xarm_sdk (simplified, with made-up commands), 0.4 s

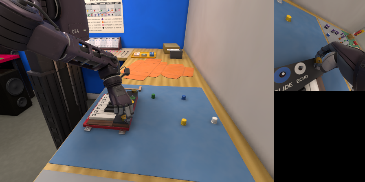R 446 -197 53, 0 1 -100, 82 -57 0, 16, tips 11 26 104, 21 51 105, 6 56 105, -8 36 47, -18 35 42. Base. Camera 657 -571 374, -36 81 -46, 92 39 -2
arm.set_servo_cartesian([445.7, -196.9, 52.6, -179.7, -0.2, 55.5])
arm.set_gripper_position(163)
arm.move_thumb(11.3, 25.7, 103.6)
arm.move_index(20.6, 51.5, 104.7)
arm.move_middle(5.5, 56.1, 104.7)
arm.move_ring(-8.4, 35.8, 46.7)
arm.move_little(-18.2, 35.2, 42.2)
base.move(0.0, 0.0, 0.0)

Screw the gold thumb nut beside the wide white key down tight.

arm.set_servo_cartesian([444.6, -200.9, 53.1, -179.9, 0.4, 29.3])
arm.set_gripper_position(11)
arm.move_thumb(14.8, 50.3, 93.7)
arm.move_index(18.1, 41.0, 101.2)
arm.move_middle(4.5, 42.5, 99.2)
arm.move_ring(-8.8, 35.3, 47.2)
arm.move_little(-17.6, 34.4, 42.9)
base.move(-0.1, 0.0, 0.0)
